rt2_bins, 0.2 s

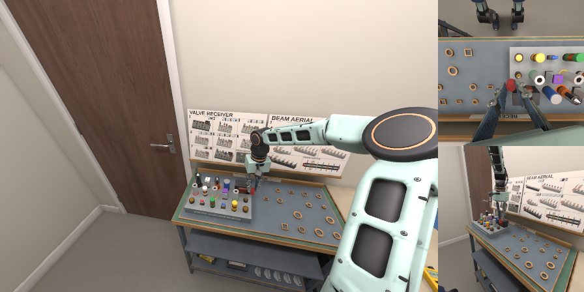R 514 78 156, 0 0 -100, -25 97 0, 24. Base. Camera 8 151 714, 82 15 -55, 18 -98 0

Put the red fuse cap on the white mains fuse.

0 124 143 121 129 128 131 231 128 128 128
